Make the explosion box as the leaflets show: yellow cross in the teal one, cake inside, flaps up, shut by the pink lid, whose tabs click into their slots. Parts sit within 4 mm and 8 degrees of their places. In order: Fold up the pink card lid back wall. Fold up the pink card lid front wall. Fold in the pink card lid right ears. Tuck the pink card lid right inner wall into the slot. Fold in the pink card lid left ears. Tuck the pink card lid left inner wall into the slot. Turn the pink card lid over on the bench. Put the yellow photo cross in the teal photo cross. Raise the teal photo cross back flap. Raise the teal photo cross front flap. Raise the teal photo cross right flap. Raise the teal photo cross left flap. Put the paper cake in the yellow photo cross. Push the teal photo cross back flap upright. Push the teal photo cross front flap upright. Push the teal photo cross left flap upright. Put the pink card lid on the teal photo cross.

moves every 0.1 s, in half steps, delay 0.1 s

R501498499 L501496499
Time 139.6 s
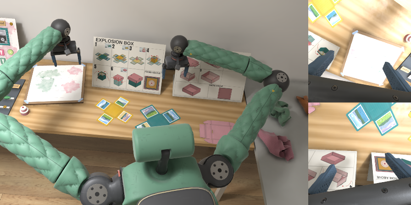C548 R545775542500600500402500480110e663738501 L406760541500600500402500480110e349724429

R501494499 L501494499
R501488499e493494507 L501488499e505492513
R500476497e493482507 L501476496e505482513
R501466496e493472507 L501464496e505470513
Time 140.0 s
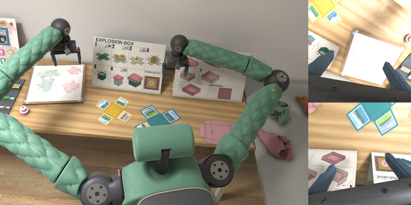C548 R545774542500600500402500480110e663737501 L406758541500600500402500480110e349723429

R501458496e493466507 L501458496e505464513
R501448499e493460507 L501448499e506458514
R501444499e492456506 L501444499e508456515
R501450499e492460506 L501450499e506460514
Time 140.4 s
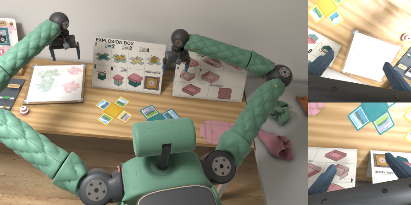C548 R545764542500600500402500480110e663729501 L406749541500600500402500480110e349715428

R501454499e493462507 L501452499e506460514
R501456499e493462507 L501454499e505462515
R501454499e493462507 L501454499e505460515
R501452499e493460507 L503454497e505458513
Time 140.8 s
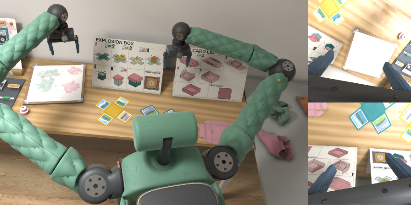C548 R545756542500600500402500480110e663720501 L406741541500600500402500480110e350707429

R501452499e493460507 L501450496e505456513
R501454496e493460507 L501454496e505458513
R500454497e493460507 L501454499e505458515
R501452499e493458507 L501454499e505458515
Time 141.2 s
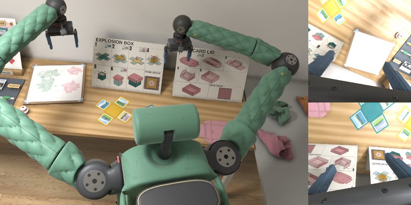C548 R545746542500600500402500480110e663711501 L406730540500600500402500480110e349697428

R501452499e493458507 L501450499e505456515
R503448497e492456506 L501448499e506454514
R500452497e492458506 L503450497e506456514
R501454499e490462508 L501454496e506460514
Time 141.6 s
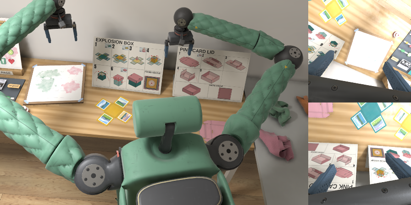C548 R545736542500600500402500480110e663702501 L406721541500600500402500480110e349688428

R501458499e492466509 L500458497e505464515
R501454499e493462507 L501454499e506462517
R500456497e493460507 L501456499e505460515
R501458496e493462507 L503456497e505460515
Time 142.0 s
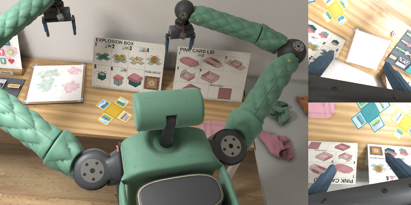C548 R545727542500600500402500480110e663693501 L406712541500600500402500480110e350679428

R503454497e493462507 L503454497e505458515
R503454497e493460507 L503452497e505456515
R501462499e493462507 L503462497e505458515
R500472497e492472509 L500472497e505470515
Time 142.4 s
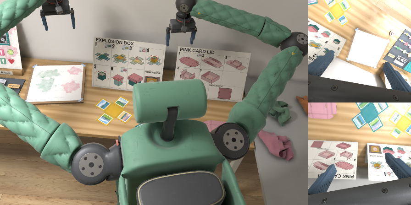C548 R545719542500600500402500480110e663684501 L406703541500600500402500480110e349670428

R500484497e492486509 L500482497e506484514
hold
R501496499
L501496499
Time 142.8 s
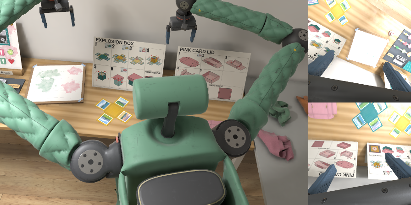C548 R545717542500600500402500480110e663679501 L406701541500600500402500480110e349665428

hold
hold
B498499499
B490495494
B479490488
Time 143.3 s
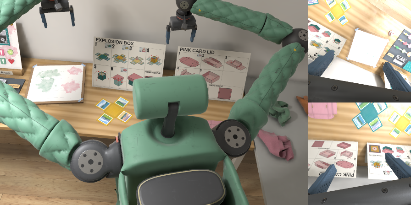C548 R545716542500600500402500480110e664679500 L406701541500600500402500480110e349665428

B467485481
B457481475
B448478469
B442475465
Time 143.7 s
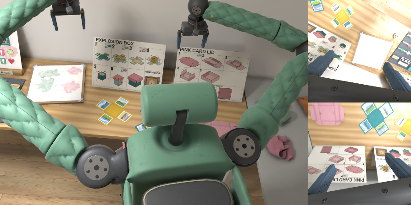C548 R562717530500600500401500485110e679679482 L422701536500600500401500485110e360665425

B439473465
B440473465
B443473466
B447475468
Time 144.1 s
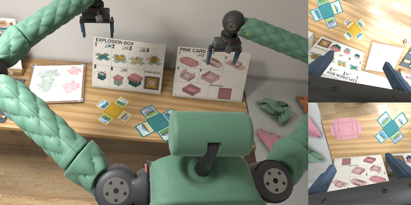C548 R593716502500600500400500495110e704679444 L455700522500600500400500495110e382665420

B454479473
B463483478
B473487484
B486493492
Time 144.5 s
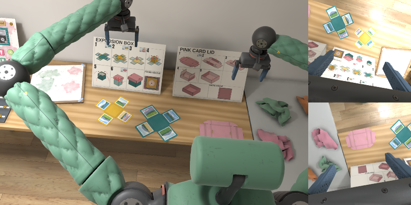C548 R615716482500600500400500503110e721679412 L479701511500600500400500502110e399665414

hold
hold
hold
hold
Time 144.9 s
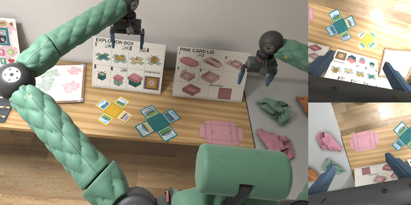C548 R620717476500600500400500505110e724679407 L484702509500600500400500505110e403666413

hold
R504494490 L504492490
R500498494
R493504499499502504500
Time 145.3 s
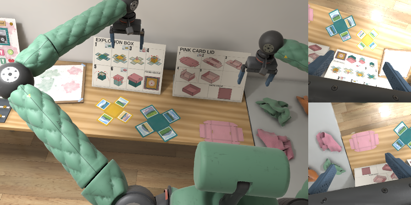C548 R620716475500600500400500505110e725679406 L484701508500600500400500505110e402665412

R486506498496502510500
R481504491494504513500e497506506
R475504486492506517500e499506504
R468502479491508522500e502512504
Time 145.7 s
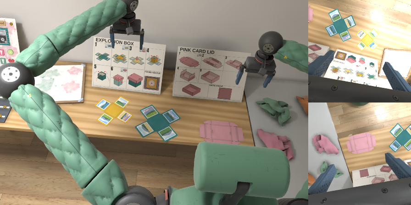C548 R618717475496600498400496506110e725680406 L484702508500600500400500505110e402666413

R464502478489510527500e500516506
R458500478487512532500e503516503
R451498480483516536500e504518501
R447494479481518539500e504520501
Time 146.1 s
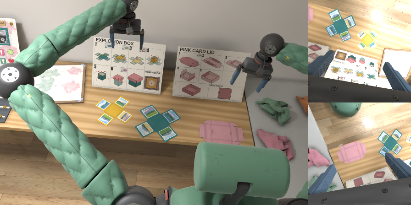C548 R610718471476597491404477515110e726682405 L484701508500600500400500505110e402665413

R442486477478522542500e508526500
R442476477474526544500e510526498
R443466483471530547500e508522497
R444458490467532548500e510524495
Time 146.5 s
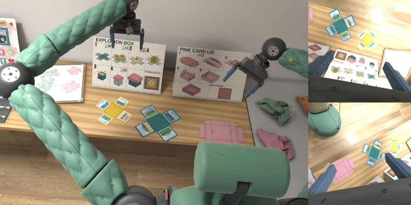C548 R598716467448584483417455534110e729686403 L484701508500600500400500505110e402665413

R448450498461536551500e510526495
R454444507459540552500e511528494
R464438519454544550500e512530492
R475434534450546552500e512532492
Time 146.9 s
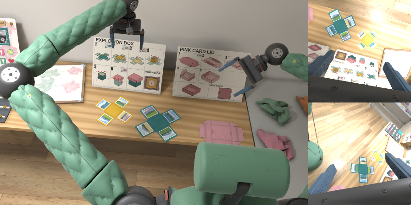C548 R587707467419555483448444564110e732690400 L484701508500600500400500505110e402666413

R488434546446548551500e514532491
R501440558442550550500e511528491
R516448571436554550500e515532487
R531462582436554547500e514534488
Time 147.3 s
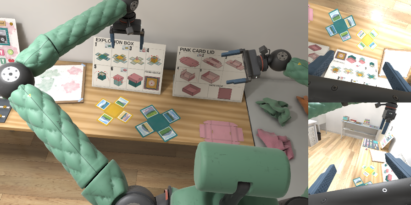C548 R584694477402518500494465593110e735694396 L484701508500600500400500505110e402665413

R548478592431556546500e511530488
R563498595428556543500e512530487
R575520595424556542500e513534485
R585542591423556541500e513532485
